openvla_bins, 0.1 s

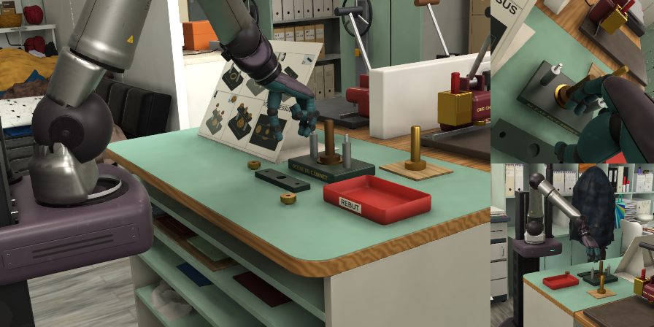R 96 -64 1250, 7 96 27, 87 -19 45, 45, tips 15 17 124, 23 76 125, 6 78 125, -10 40 65, -22 39 59. Camera 382, -7 -96 -27

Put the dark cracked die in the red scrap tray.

140 120 132 128 128 128 121 128 128 128 128 128 128 128 128 128 128 128 128 128 128 128
